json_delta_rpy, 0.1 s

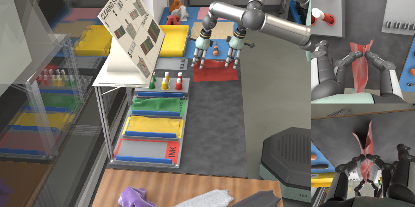R 511 106 116, 26 5 -96, -17 99 0, 0, tips 0 -3 143, 23 85 142, 0 14 147, -23 88 141. L 689 140 114, 26 5 -96, 18 -98 -1, 1, tips 0 12 144, 23 -86 141, 0 -7 145, -23 -87 141. Base. Camera 302 1888 1097, 29 -76 -58, -95 -31 -7

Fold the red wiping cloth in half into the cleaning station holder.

{"right": {"position": {"x": -0.6, "y": -0.3, "z": 2.0}}, "left": {"position": {"x": 0.2, "y": 0.5, "z": 0.9}, "grip": 0.00}}
